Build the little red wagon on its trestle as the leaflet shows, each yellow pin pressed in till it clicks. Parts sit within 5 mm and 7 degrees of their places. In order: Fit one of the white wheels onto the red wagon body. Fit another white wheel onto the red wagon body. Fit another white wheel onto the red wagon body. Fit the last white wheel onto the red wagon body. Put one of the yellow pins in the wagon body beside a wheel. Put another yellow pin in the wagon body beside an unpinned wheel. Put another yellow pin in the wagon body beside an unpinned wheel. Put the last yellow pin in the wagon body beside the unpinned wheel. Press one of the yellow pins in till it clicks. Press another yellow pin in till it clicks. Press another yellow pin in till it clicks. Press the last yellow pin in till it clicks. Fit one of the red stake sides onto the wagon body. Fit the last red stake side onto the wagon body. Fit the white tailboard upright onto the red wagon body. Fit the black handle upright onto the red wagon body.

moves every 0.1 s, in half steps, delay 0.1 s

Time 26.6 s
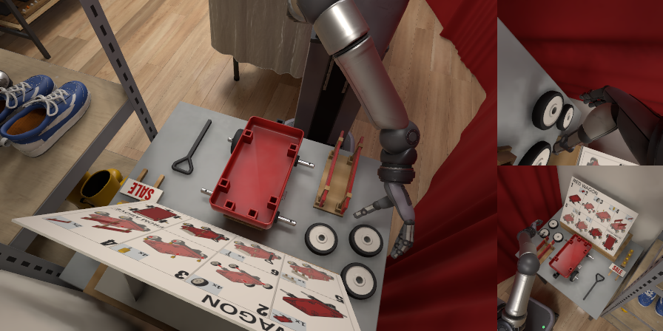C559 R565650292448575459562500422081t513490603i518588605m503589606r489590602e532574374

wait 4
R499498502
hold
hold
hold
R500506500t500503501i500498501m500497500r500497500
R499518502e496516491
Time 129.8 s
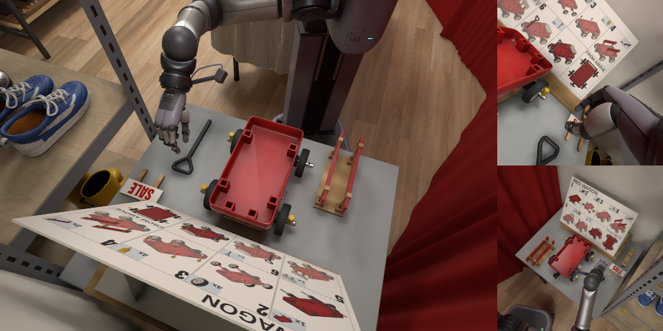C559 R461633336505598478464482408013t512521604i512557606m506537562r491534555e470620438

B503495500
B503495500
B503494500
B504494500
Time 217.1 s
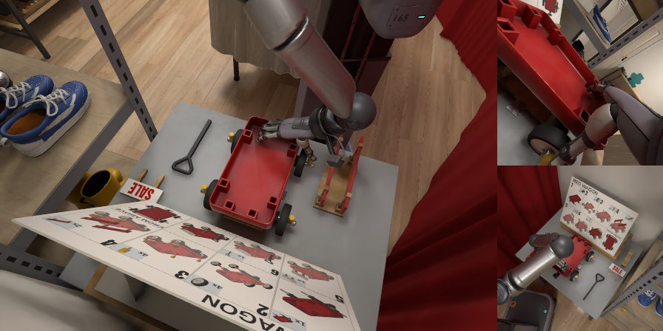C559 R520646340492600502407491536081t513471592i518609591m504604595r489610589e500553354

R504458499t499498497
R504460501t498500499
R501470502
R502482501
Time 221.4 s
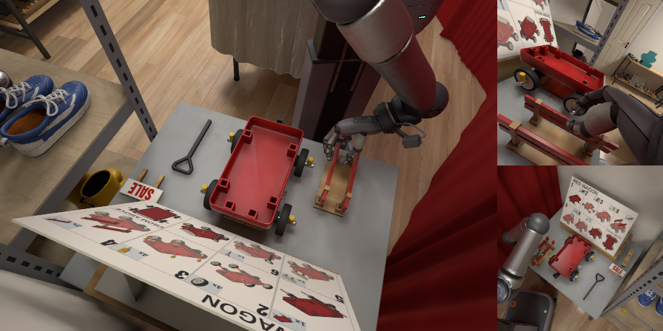C559 R548640331477590463410495544015t513525604i520552605m505554605r492534556e530551339

R502522501t501507498i500497499m500496499r500500498
Rt500501500i501500500m500499500r500500499
Rt500504499i500498499m500498499r500500499
R501500502t499496502i500502501m500502501r500500501
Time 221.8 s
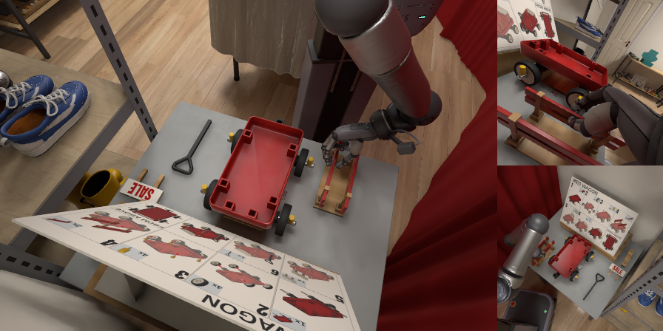C559 R548645331477590463410495544008t513530603i520551604m505551604r492534554e531554337

Rt500500501i500498501m500498501
Rt500501501m500497501
Rt500504500i500495500m500495500
Rt500505500i500494500m500495500
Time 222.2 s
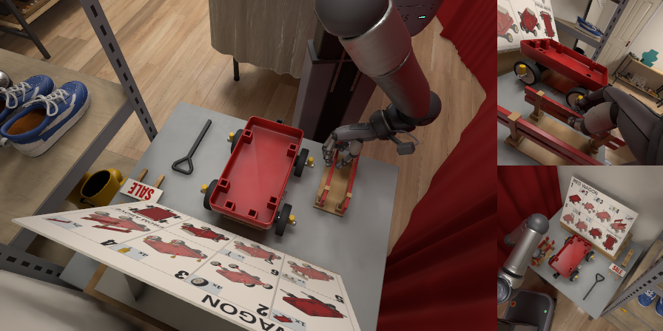C559 R548645331477590463410495544008t513529604i520550606m505550605r492534555e531554337

Rt500505500i500494500m500495500
Rt500501500i500496500m500499500
Rt501507497i499497498m500498498
Rt501512495i498496497m500495497r500500498
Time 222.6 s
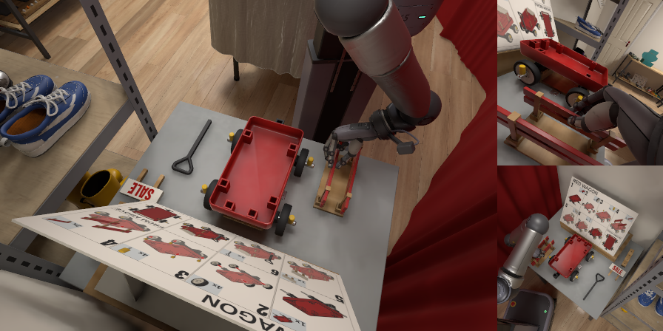C559 R548645331477590463410495544003t513530605i521545606m505547606r492534555e531554337

Rt502516494i498494497m500494497
Rt501514495m500494497r500500497
Rm500493496
Ri498493497r500500498
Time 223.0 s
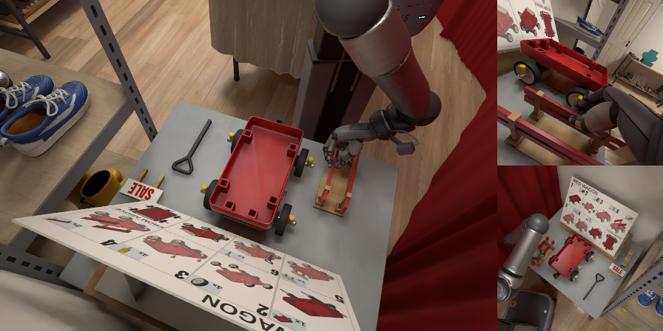C559 R548645331477590463410495544001t513532604i520546605m506547605r492534553e531554337

Rm499493497r500500498
hold
Rr500500498
R502496501
R502492501t502513495r500501498
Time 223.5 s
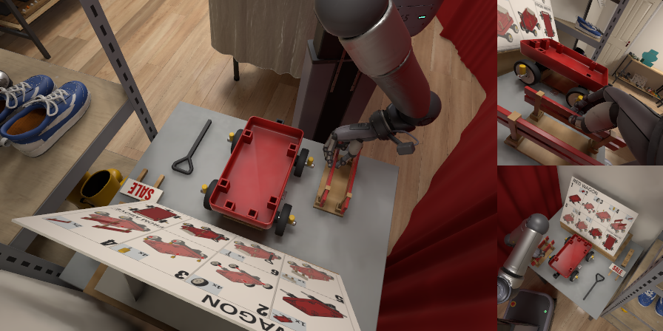C559 R548645331477590463410495544001t512532604i520546605m505546605r492534550e531554337

R502482501
R501472502
R501462502r500501499
R501458502
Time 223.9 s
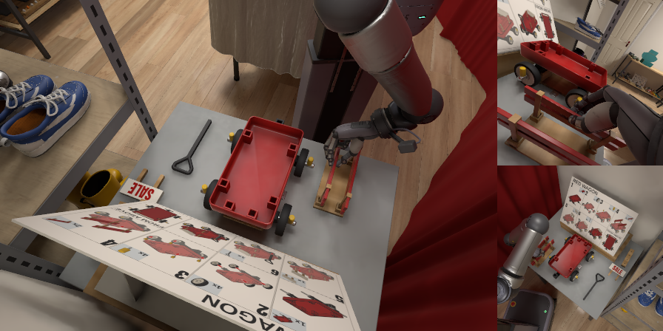C559 R548643331477590463410495544001t513532604i520546605m505546605r492535548e531552338

R500454500
R498454499
R487450496
R469444491
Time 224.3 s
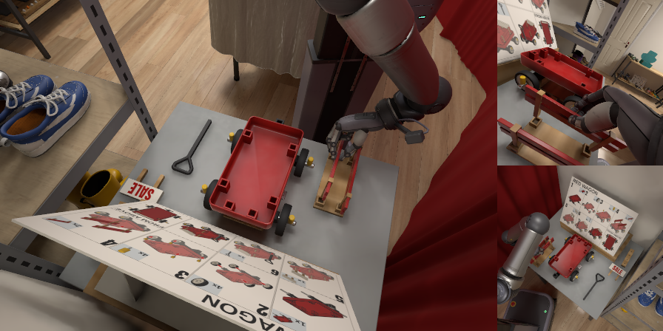C559 R548636331477590463410495544001t513532604i520546605m505546605r492536547e528547340

R446436485e429462547
R423430478500498500500
R406428472
R397432469
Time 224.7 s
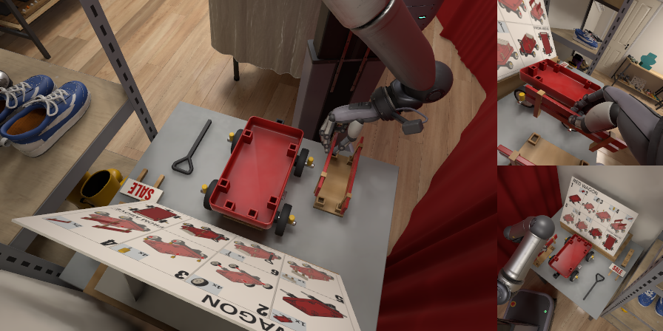C559 R540626328478590463410495543001t513532604i520546605m505546605r492536547e518541347

R400448470
R411470475
R433492481
R458504486
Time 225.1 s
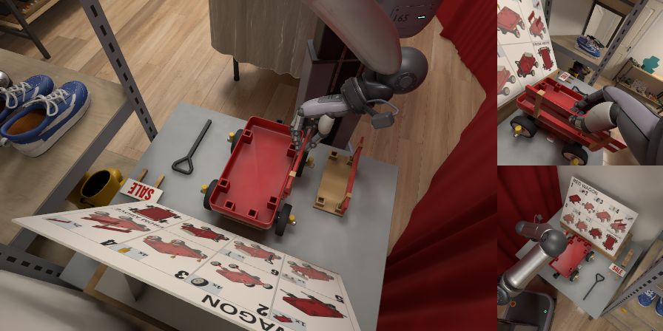C559 R523617323478591463410496543001t513532604i520546605m505546605r492536547e503537360

R481508493
R494506498
hold
hold
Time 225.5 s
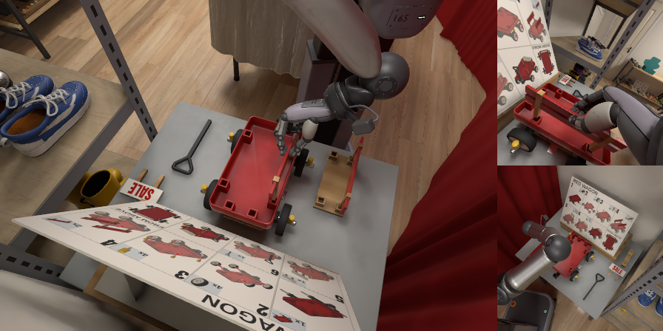C559 R517617322478590463410495543001t513532604i520546605m505546605r492536547e499539363

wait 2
R504500501
R502504501500498500500
R502506501
R502510501502496501500
